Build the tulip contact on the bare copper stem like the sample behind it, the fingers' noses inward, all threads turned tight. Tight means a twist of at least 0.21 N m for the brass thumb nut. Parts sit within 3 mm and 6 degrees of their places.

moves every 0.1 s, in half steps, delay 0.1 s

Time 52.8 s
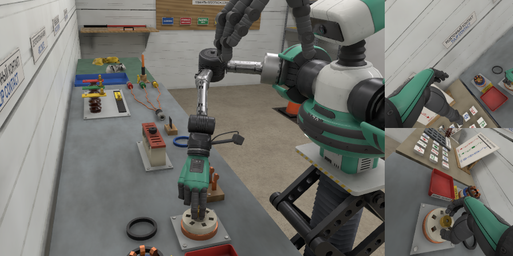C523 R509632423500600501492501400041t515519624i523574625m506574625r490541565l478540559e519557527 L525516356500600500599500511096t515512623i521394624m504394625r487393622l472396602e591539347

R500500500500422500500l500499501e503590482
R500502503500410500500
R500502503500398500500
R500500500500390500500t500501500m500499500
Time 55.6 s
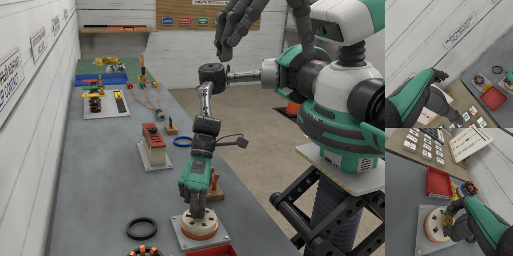C523 R509632423501600501467501406023t512529623i524566625m506567624r490542557l478541552e520570530 L525516356500600500599500511096t515512623i521394624m504394625r487393622l472396602e591539347

R496500498498582501500t508526490m499486495r499501499
R494498499500566503500
R494498499500538500500t513527491
hold
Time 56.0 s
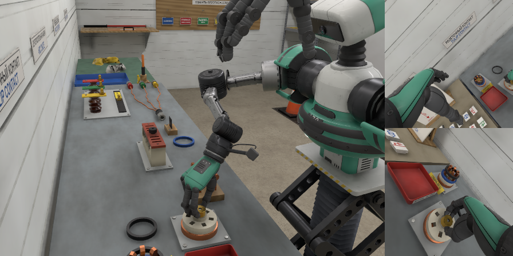C523 R509632423500600500424500435021t508529623i524565624m506566624r490542556l478542551e520574525 L525516356500600500599500511096t515512623i521394624m504394625r487393622l472396602e591539347

Rt515528490r500501500
hold
R497500500501508502500
R497500500500524500500
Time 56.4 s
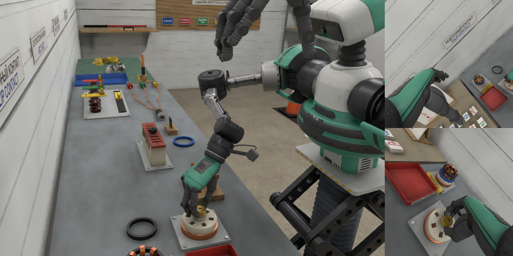C523 R509632423501600500422500437022t509529623i524565624m506566625r490543556l478542551e520575524 L525516356500600500599500511096t515512623i521394624m504394625r487393622l472396602e591539347

R497500500502542499500t515528489
R497500500502550499500e499506457
R497500500500546500500
R496500501500530500500t515529489
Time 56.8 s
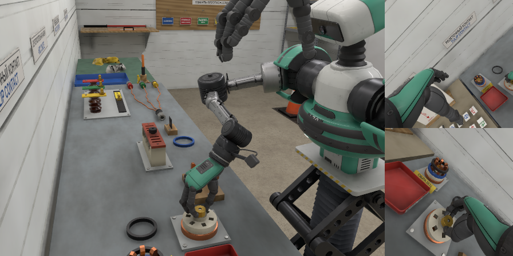C523 R509632423501600499408500461022t510529623i524564624m506566625r490543556l478542551e520576519 L525516356500600500599500511096t515512623i521394624m504394625r487393622l472396602e591539347

hold
hold
R496500501502522499500t517529489i497489497
R496500501502544499500
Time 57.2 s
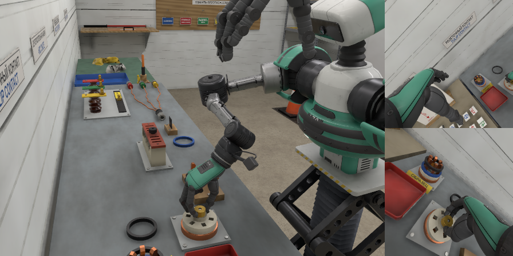C523 R509632423500600499404500470022t511529623i525564624m507566625r490543556l478542551e520577516 L525516356500600500599500511096t515512623i521394624m504394625r487393622l472396602e591539347

R497500503502552499500
R497500503502550499500e506508457
R497500503502532499500t517530488m499486494
hold
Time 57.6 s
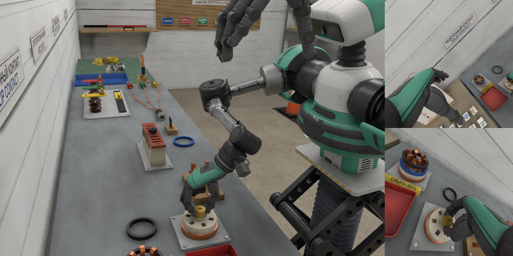C523 R509632422500600499400500503022t514528624i524564625m507567625r490543556l478542551e521579508 L525516356500600500599500511096t515512623i521394624m504394625r487393622l472396602e591539347

Rt508527489m499485494
Rt491519492i499492497m499487495
R505500509t492510496i499491497m500486495
R508500509502502499500t492497502i500498499m500494497r500499502l500499501
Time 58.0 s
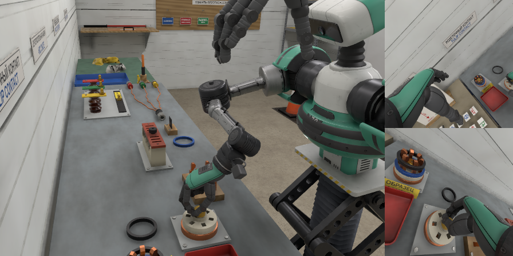C523 R508632421500600499400500505000t529551615i523559623m505563624r490543556l478542551e521579506 L525517356500600500599500511096t515512623i521394624m504394625r487393622l472396602e591539347

Rt490481507i500508501m500504500r501496504l501498503
Rt490470508i501515502m500511501r500498508l501498507
Rt488468508i501514502m500512501r500499507
Rt484465507
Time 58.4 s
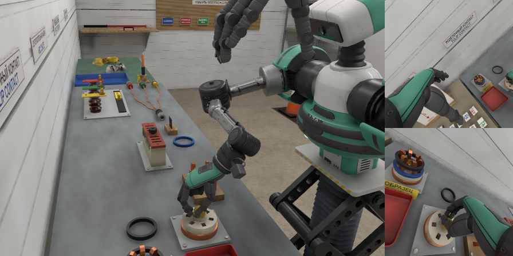C523 R507632422500600499400500507009t530546617i524569625m506570625r490540562l479539556e521579506 L525517356500600500599500511096t515512623i521394624m504394625r487393622l472396602e591539347

Rt481462506i500503500r500500502l500500502
Rt478459505
Rt476455504r500500501
Rt474459501
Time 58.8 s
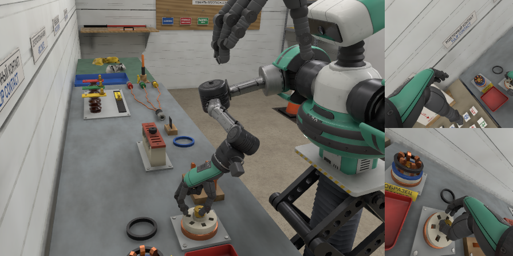C523 R508632422501600499400501507041t520519623i524575625m506575625r490540566l479539559e521579506 L525517356500600500599500511096t515512623i521394624m504394625r487393622l472396602e591539347

R503500503t497500500m500499500
Rt507516502
Rt509519502
Rt506512500
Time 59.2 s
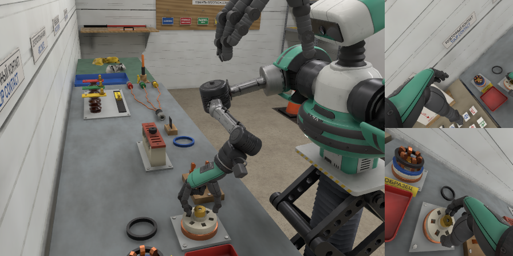C523 R509632423501600499400501506049t511510624i524575625m506575625r490540566l479539559e522579507 L525516356500600500599500511096t515512623i521394624m504394625r487393622l472396602e591539347

Rt503506500
Rt501502500
hold
hold
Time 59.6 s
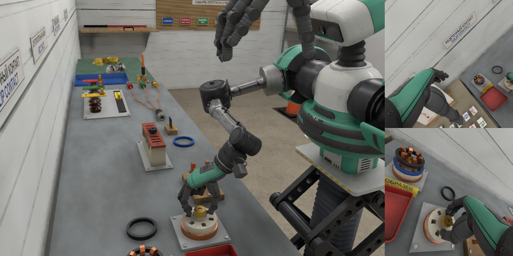C523 R509632423501600500400501506041t515519624i524575625m506574625r490540566l479539559e522579506 L525516356500600500599500511096t515512623i521394624m504394625r487393622l472396602e591539347

R500498500
R500496500
R500494500
R500490500
R500484500
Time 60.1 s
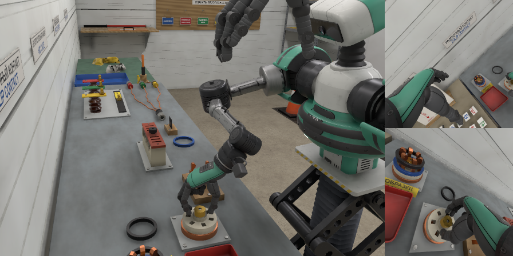C523 R509632423501600500400501506041t515519624i524575625m506574625r490540566l479539559e521579506 L525516356500600500599500511096t515512623i521394624m504394625r487393622l472396602e591539347

R501472502
R501466502
R500478500
R500492500
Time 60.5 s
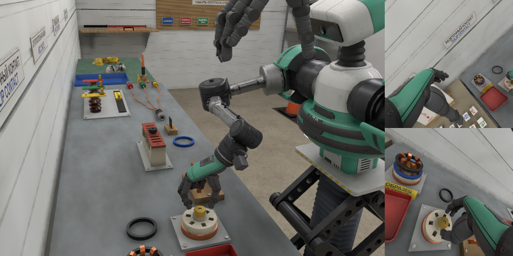C523 R509626423501600500400501506041t515519624i524575625m506574625r490540566l479539559e521577506 L525516356500600500599500511096t515512623i521394624m504394625r487393622l472396602e591539347

hold
hold
R500502500500478500500
R500506500500456500500m500501500e495488538
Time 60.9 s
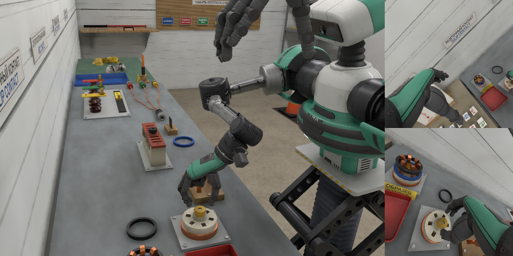C523 R509625423501600500400501504041t515519624i524575625m506574625r490540566l479539559e521577506 L525516356500600500599500511096t515512623i521394624m504394625r487393622l472396602e591539347

R498508501501444502500t500504500i499498500m500498500r500500499
R501508502501438502500t500501500i500499500m500499500r500500501
R501510502500438500500t500504500i500498500m500498500r500500499
R498512501499440498500t500499500i500501500m500501500r500500501
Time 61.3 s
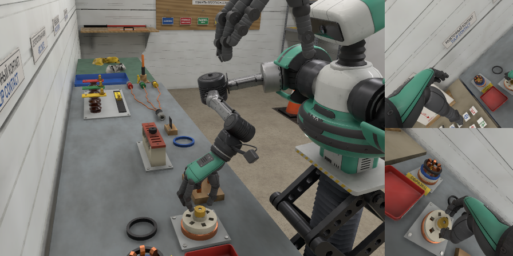C523 R509627423500600501407501462038t515521624i524573625m506573625r490540566l479539559e520575516 L525516356500600500599500511096t515512623i521394624m504394625r487393622l472396602e591539347

R498518501497446500500t500504500i500498500m500499500r500500499e501494543
R500520500498458501500t500502500i500498500m500498500r500500501
R500514500500476500500t500507500i500492500m500492500
R500508500t500504500i500495500m500495500
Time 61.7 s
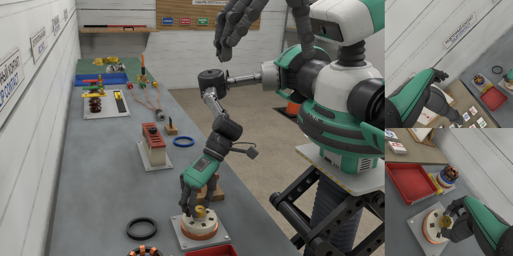C523 R509631423500600501427500432033t515523624i524571625m506572625r490540566l479539559e520574525 L525516356500600500599500511096t515512623i521394624m504394625r487393622l472396602e591539347

R501504502t500507498i500498499m500498499r500500499l500500499
R500504500500504500500t501516495i499495498m500496498r500500497l500500497
R500502500500514500500t503526491i498490497m500491496l501500497
R499500498498524501500t503525491i498488497r500500497
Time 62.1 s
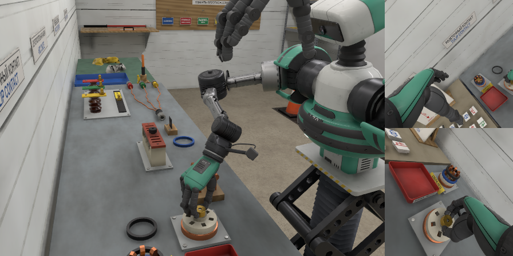C523 R509632423501600501426501432024t515528623i524567624m506566624r490540564l478539557e520575525 L525516356500600500599500511096t515512623i521394624m504394625r487393622l472396602e591539347

R497500497498532501500t504526491i498486496m500490496r500500497l501501498
R497500500500536500500r500500497l501501498
R497500500500536500500t507526491r500500497l500500498
R497500500500534500500r500500497l500500498
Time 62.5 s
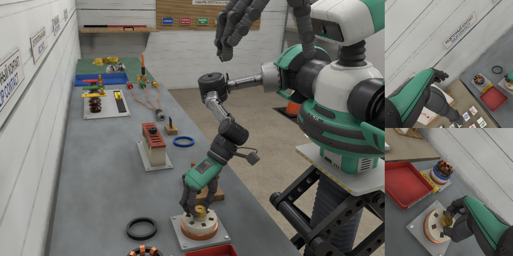C523 R509632423500600500413500451023t510529623i524566624m507566624r490540561l479540555e521577521 L525516356500600500599500511096t515512623i521394624m504394625r487393622l472396602e591539347

R497500500500530500500t510527491i498489497m499489496l500500498e500500474
R498500501500526500500t512527491r500501497l500501498
hold
Rt514526490i498488496l500501499
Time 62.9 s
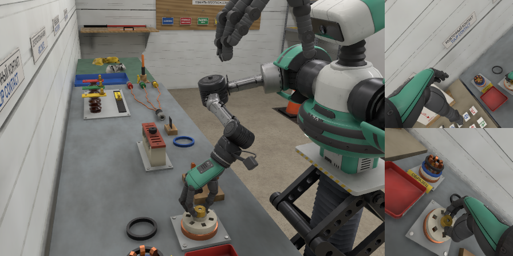C523 R509632423500600500405500469021t508530623i524565625m506566624r490541558l479540552e521578516 L525516356500600500599500511096t515512623i521394624m504394625r487393622l472396602e591539347

hold
R499500498500502500500t515526490r499501499l500501499
Rt512520494i498491497m499492497r500501499
Rt504507499i499497499m500497499r500501500
R499498498t500499500i500501500m500501500r500499501l500499501
Rt500499500i500501500m501502500
R499496498t500499500i500502500m500502500
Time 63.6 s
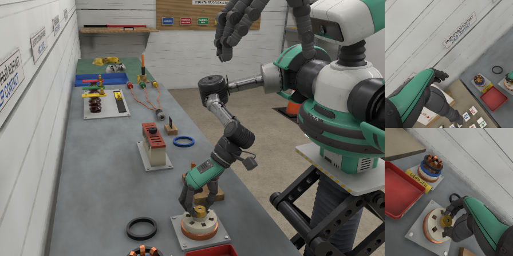C523 R509632423500600500405500470024t508527623i525566625m506566624r490541557l478541551e521578516 L525516356500600500599500511096t515512623i521394624m504394625r487393622l472396602e591539347

R499490498t501499500i500502500m500503500
R502482499t502494500i500506501m500506501r500500501l501500501
R502470499t505492500i499506500m500506501r500500504
R500466500t506493500i499505500r500499504l501499505
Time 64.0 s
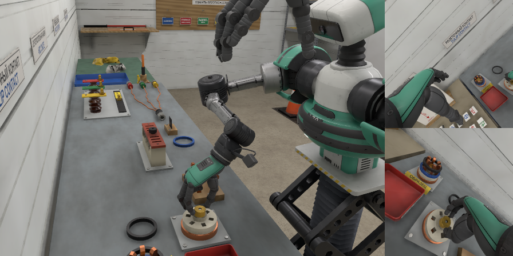C523 R509629423500600500405500470033t509523623i525571625m506571624r490540558l478541552e520577516 L525516356500600500599500511096t515512623i521394624m504394625r487393622l472396602e591539347

R501478502t504497501m500502501r500500506
R501492502t502500501r500500504
Rt501501501r500501503l500500502
Rr500500502l500500502
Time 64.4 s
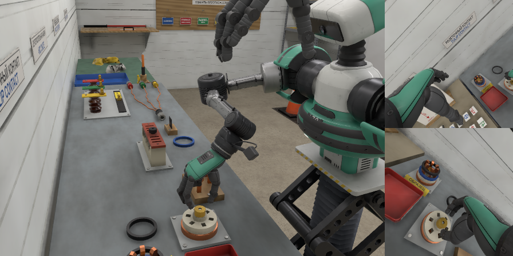C523 R509625423500600500405500470041t514518624i524574625m506574625r490540564l479540557e520575516 L525516356500600500599500511096t515512623i521394624m504394625r487393622l472396602e591539347

hold
Rt500497501i499505502m500496498
Rt500487501i497515502m499483487
Rt500477500i494524500m499471468
Rt501476498i494521498m500476459
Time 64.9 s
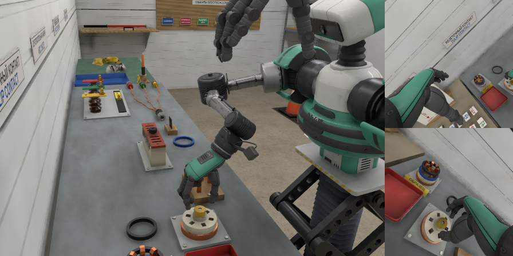C523 R509625423500600500405500470048t514511626i522585627m505561616r490540566l479540559e520575516 L525516356500600500599500511096t515512623i521394624m504394625r487393622l472396602e591539347

Rt501482497i495515497m501489466l500499501
Rm501498486
Rm500499494
Rm500500497
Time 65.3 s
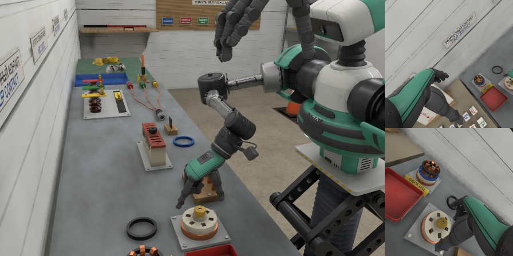C523 R509625423500600500405500470071t515489623i516605624m506544578r490540566l478539560e520575516 L525516356500600500599500511096t515512623i521394624m504394625r487393622l472396602e591539347

Rt500499500
R500498500t500508502i500498501
R500490500t500514501i499492501m500500499
R500482500t500515501i499489501
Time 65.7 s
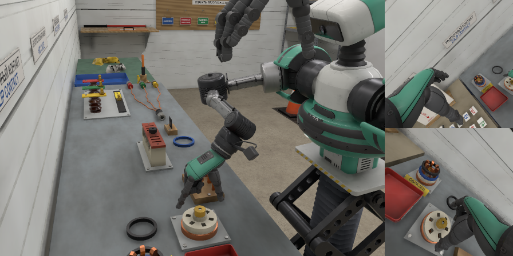C523 R509625423500600500405500470066t515492624i516604624m506544575r490540566l478539560e520575516 L525516356500600500599500511096t515512623i521394624m504394625r487393622l472396602e591539347

R501480502t500511500i500488501
R501480502t500511500i500488500
R500482510t500512500i500488500
R501486520t500512500i500489500
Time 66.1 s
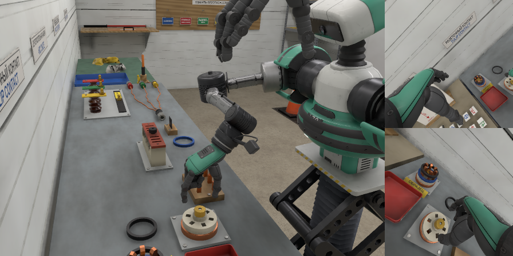C523 R509621423500600500405500470041t515509625i515587626m506544574r490540566l478539560e520574516 L525516356500600500599500511096t515512623i521394624m504394625r487393622l472396602e591539347

R501490530t500510500i500488500
R502494537t500509500i500488500e499490534
R503496539500502500500t500508500i500489500
R502498540t500501499i500496499
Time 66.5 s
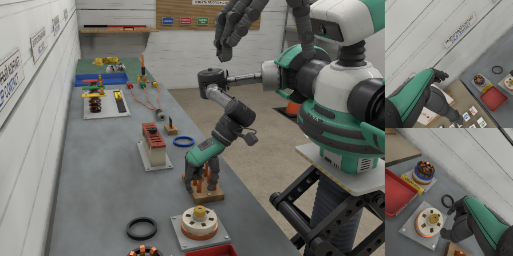C523 R509619430500600500405500470021t515522625i515572626m506543574r490540566l478539560e520572522 L525516356500600500599500511096t515512623i521394624m504394625r487393622l472396602e591539347

R501502543t501507498i501491498m500500498r500501498l501501498
R502506547t500503500i500498500m500500501r500500501l501500500
R504510549t500502500i500498500m501500500r499500500
R504510549502502499500t500505499i500495499m500500498r500500498l500500499
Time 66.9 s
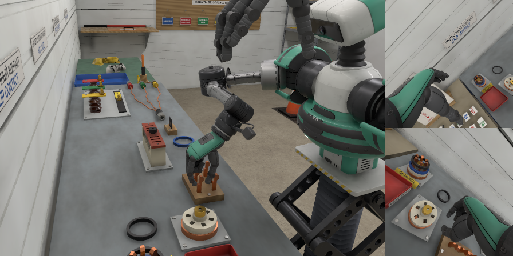C523 R510620439500600499404500471013t515527624i516566625m506543574r490540566l479539559e521572531 L525516356500600500599500511096t515512623i521394624m504394625r487393622l472396602e591539347

R503510544t500499500i499500500m500500501r500500501l499500500
R502508540t500503500i500498500m499500500r501500500
R502508540t499498501i499503501m500500502r500500501l500500501e515494540
R502508540e515490537
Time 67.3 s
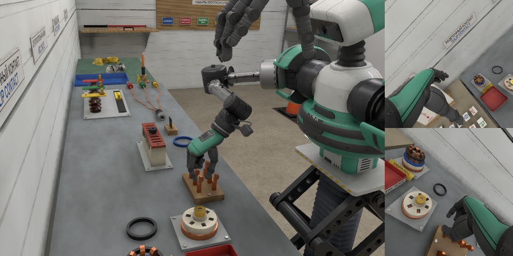C523 R510622449501600500404501471010t515529624i515564625m506543573r490540566l478539559e524573541 L525516356500600500599500511096t515512623i521394624m504394625r487393622l472396602e591539347

R502506534
R501506530500502500500t500499500i500501500
R502504524t500499500
R502504519
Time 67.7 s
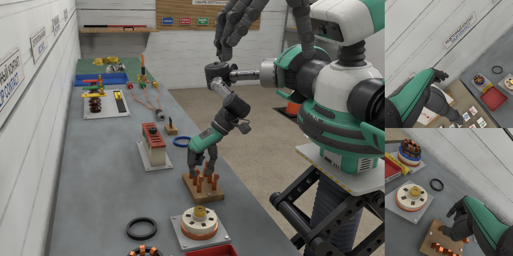C523 R510624456501600500404501472013t515527624i515567625m506543574r490540566l478539559e527572548 L525516356500600500599500511096t515512623i521394624m504394625r487393622l472396602e591539347

R500504516
R500504516
hold
hold
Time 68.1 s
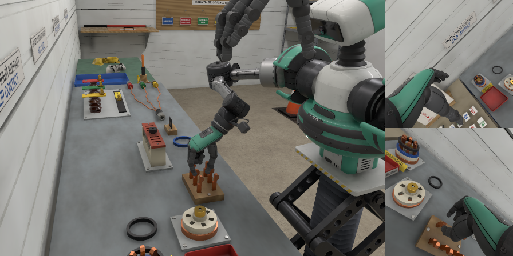C523 R511624460501600500404501472013t515527624i515567625m506543574r490540566l478539559e529572552 L525516356500600500599500511096t515512623i521394624m504394625r487393622l472396602e591539347

hold
R501512504500498500500
R502524509
R502528506501498502500
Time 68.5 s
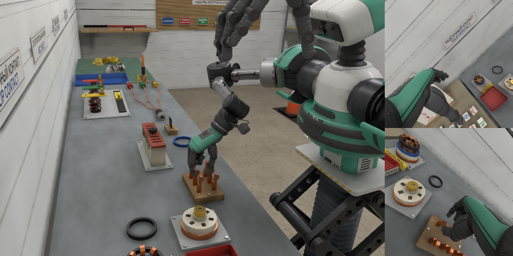C523 R511626460501600500404501472013t515527624i515567625m506543574r490540566l478539559e530572553 L525516356500600500599500511096t515512623i521394624m504394625r487393622l472396602e591539347

R501524502t500502500i500498500
R500516500t500505500i500496500
Ri500495500
Rt500504500i500495500
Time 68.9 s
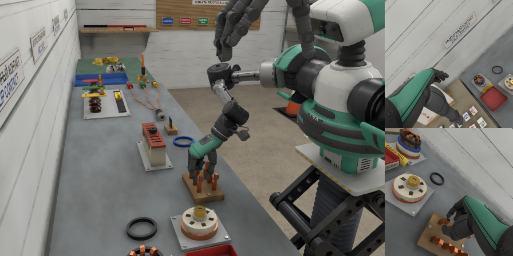C523 R511631461500600501404500471009t515530624i515564625m506543574r490540566l478539559e530574554 L525516356500600500599500511096t515512623i521394624m504394625r487393622l472396602e591539347

R501500502t500504500i500495500
Rt500504500i501495500
Rt500504500i501495500
R500500500t500502499i500496499
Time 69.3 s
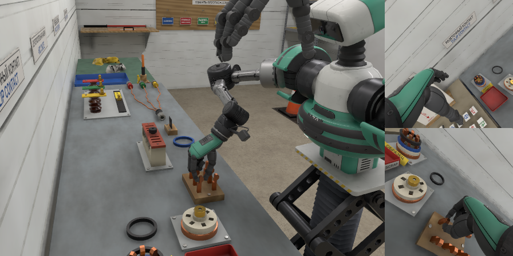C523 R511631461500600501404500471003t515533625i516560626m506543574r490540566l478539559e531575554 L525516356500600500599500511096t515512623i521394624m504394625r487393622l472396602e591539347

Rt501507497i501493497m500500498r500500498l501500498
R500498500t501511496i502489496m500500497r500500497
R500480500m500500497r500500497l501500497
R500456500t501511497m500500497r500500497
R502430499m500500497r500500497l501500497e494468502
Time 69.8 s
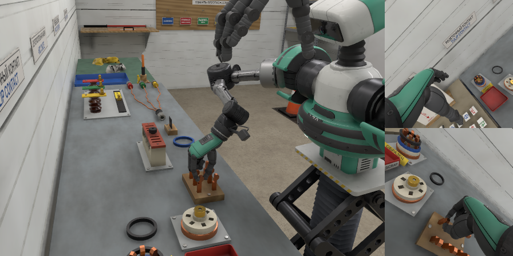C523 R511629461500600501404500471002t515534624i516558625m506543572r490540563l479539557e530574554 L525516356500600500599500511096t515512623i521394624m504394625r487393622l472396602e591539347

R500412490499496498500m500500497r500500497e491460495
R494420458500484500500e479468471
R491444422500472500500m500500497r500501497l500500498e467482441
R486472398500464500500e465492425
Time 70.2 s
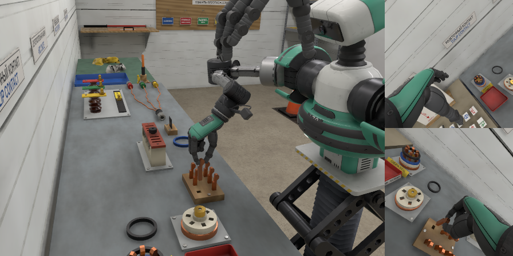C523 R510613457500600500406500466002t515534624i516558625m507543568r490540560l480539554e528567551 L525516356500600500599500511096t515512623i521394624m504394625r487393622l472396602e591539347

R483490387500458500500m500500497l500501498e469498422
R482498386500458500500e474502418
R485502391498458501500m500500497r499501499l500501499e481504420
R486518408498464501500
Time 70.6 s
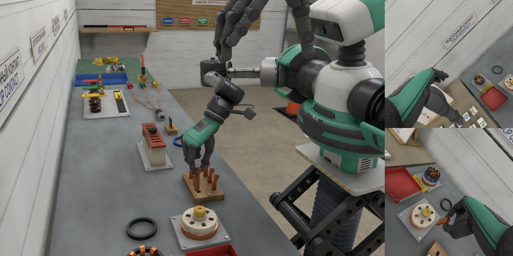C523 R507610434501600501420501440002t515534624i516559625m507544565r491541558l479540552e521566534 L525516356500600500599500511096t515512623i521394624m504394625r487393622l472396602e591539347

R490532431497474500500
R495540463497486500500t502510497m500501499r500501499l500501499
R498538488
R500526500
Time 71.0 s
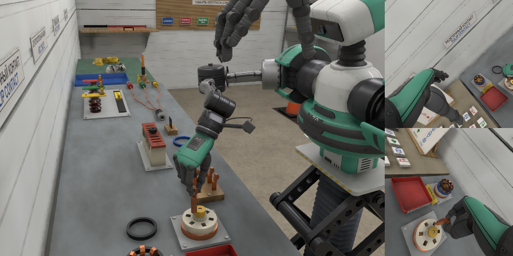C523 R505615418501600501433501425002t515534624i516559625m507544563r490542557l479541551e519569522 L525516356500600500599500511096t515512623i521394624m504394625r487393622l472396602e591539347

hold
hold
hold
R498504501500504500500
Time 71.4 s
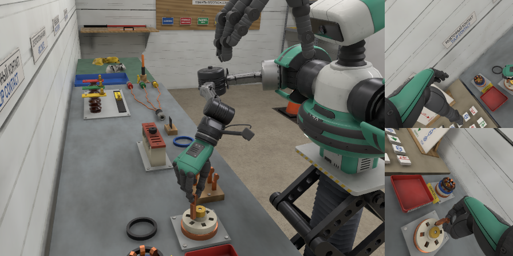C523 R505618418500600500434500425002t516534624i516559625m507545563r490542556l478541551e520571522 L525516356500600500599500511096t515512623i521394624m504394625r487393622l472396602e591539347

R496510501500506500500
R497512500
R500510500
R500508500
